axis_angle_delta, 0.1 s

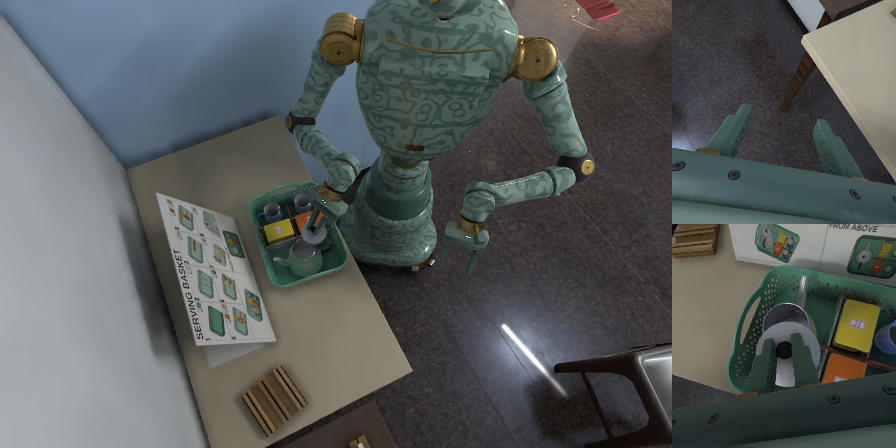R 422 -267 178, 54 -35 -77, -53 -85 1, 17. L 481 149 177, 63 -10 -77, -15 -99 1, 68. Base. Camera 947 -126 1310, -44 -6 -90, -14 99 0

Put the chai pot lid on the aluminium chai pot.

right position: 2.2 -1.6 -1.2; rotation: -0.36 -0.93 0.00 0.5; gripper: 0.0
left position: 0.0 0.0 0.0
base: 0.0 0.0 0.0
